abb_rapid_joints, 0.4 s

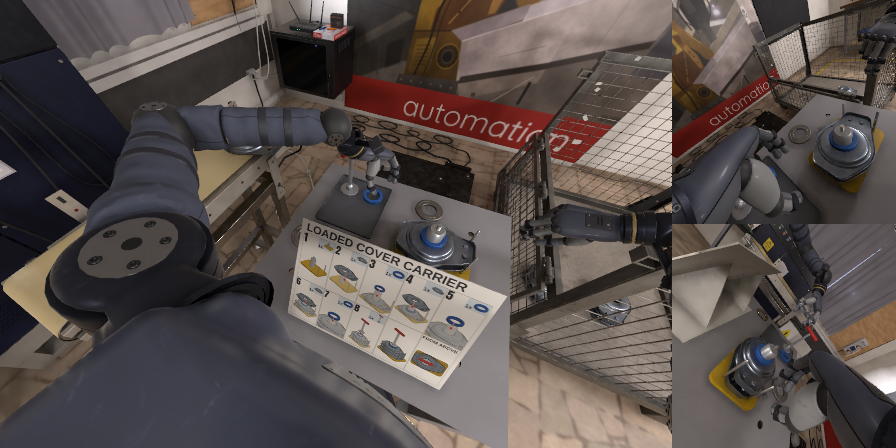R joints 60 21 -33 48 92 -92 -98, 641 -152 885, 16 31 -94, -30 92 25, 22, tips 15 28 124, 24 65 125, 6 65 125, -10 40 66, -21 39 59. L joints 77 67 -85 111 71 -44 42, 543 223 917, -2 -29 -96, -97 22 -4, 56, tips 15 -12 124, 24 -83 125, 6 -83 126, -10 -40 66, -22 -39 60. Torso joints 655. Base. Head 38 54. Camera 108 45 1357, 46 36 -81, 62 -79 0
T_ROB_R: MoveAbsJ [59.8,21.2,-32.7,48.0,92.2,-92.0,-97.8], vmax, fine, tool0;
T_ROB_R: g_MoveTo 22.0;
T_ROB_R: Set_thumb [14.8,28.4,124.1];
T_ROB_R: Set_index [23.8,65.2,125.1];
T_ROB_R: Set_middle [5.8,65.5,125.2];
T_ROB_R: Set_ring [-9.9,40.2,65.9];
T_ROB_R: Set_little [-21.5,38.7,59.2];
T_ROB_L: MoveAbsJ [76.6,66.6,-84.7,111.2,71.3,-44.0,42.3], vmax, fine, tool0;
T_ROB_L: g_MoveTo 56.1;
T_ROB_L: Set_thumb [15.0,-12.1,124.5];
T_ROB_L: Set_index [23.6,-83.2,125.3];
T_ROB_L: Set_middle [6.1,-83.1,125.5];
T_ROB_L: Set_ring [-9.7,-40.0,66.3];
T_ROB_L: Set_little [-21.5,-38.9,59.8];
Set_torso [654.7];
Set_base [0.0,0.0,0.0];
Set_head [38.0,53.9];

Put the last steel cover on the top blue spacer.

T_ROB_R: MoveAbsJ [59.8,21.2,-32.8,48.1,92.2,-92.0,-97.8], vmax, fine, tool0;
T_ROB_R: g_MoveTo 22.2;
T_ROB_R: Set_thumb [15.0,28.7,124.1];
T_ROB_R: Set_index [23.8,65.3,125.1];
T_ROB_R: Set_middle [5.8,65.6,125.2];
T_ROB_R: Set_ring [-9.9,40.1,65.9];
T_ROB_R: Set_little [-21.2,38.7,59.2];
T_ROB_L: MoveAbsJ [76.6,79.9,-81.7,111.5,82.6,-43.4,27.8], vmax, fine, tool0;
T_ROB_L: g_MoveTo 37.1;
T_ROB_L: Set_thumb [15.0,-21.4,124.6];
T_ROB_L: Set_index [23.6,-69.9,125.4];
T_ROB_L: Set_middle [6.1,-71.2,125.5];
T_ROB_L: Set_ring [-9.8,-40.0,66.8];
T_ROB_L: Set_little [-20.5,-38.6,59.4];
